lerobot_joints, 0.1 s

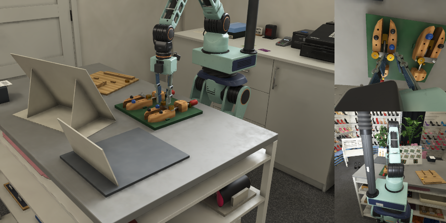R joints -16 39 2 96 -1 45 -2, 531 156 78, -1 0 -100, 35 -94 -1, 32. Torso joints 429. Base. Camera 1462 1218 638, -61 -68 -40, -75 66 1
{"j1.pos": -15.6, "j2.pos": 39.2, "j3.pos": 2.0, "j4.pos": 95.7, "j5.pos": -1.3, "j6.pos": 45.4, "j7.pos": -2.1, "grip.pos": 23, "t1.pos": 429.1, "forward.pos": 0.0, "left.pos": 0.0, "turn_left.pos": 0.0}

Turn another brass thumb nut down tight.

{"j1.pos": -11.1, "j2.pos": 39.6, "j3.pos": 8.4, "j4.pos": 95.5, "j5.pos": -7.2, "j6.pos": 45.9, "j7.pos": -23.6, "grip.pos": 23, "t1.pos": 429.1, "forward.pos": 0.0, "left.pos": -0.1, "turn_left.pos": 0.0}
